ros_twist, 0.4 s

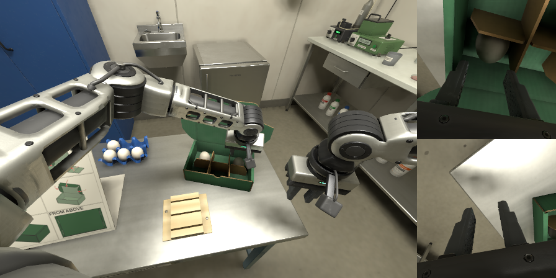R 363 -138 142, 4 0 -100, -8 100 0, 30. L 523 18 69, 31 3 -95, -7 100 0, 46. Base. Head 16 45. Camera 118 22 527, 68 19 -71, 27 -96 0

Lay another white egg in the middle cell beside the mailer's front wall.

right_twist: {linear: {x: 0.000, y: 0.000, z: 0.000}, angular: {x: 0.00, y: 0.00, z: 0.00}}
right_gripper: {position: 0.030}
left_twist: {linear: {x: -0.018, y: 0.143, z: 0.067}, angular: {x: -0.04, y: 0.12, z: 0.10}}
left_gripper: {position: 0.046}
cmd_vel: {linear: {x: 0.000, y: 0.000}, angular: {z: 0.000}}
head: {pan: 0.00, tilt: 0.00}
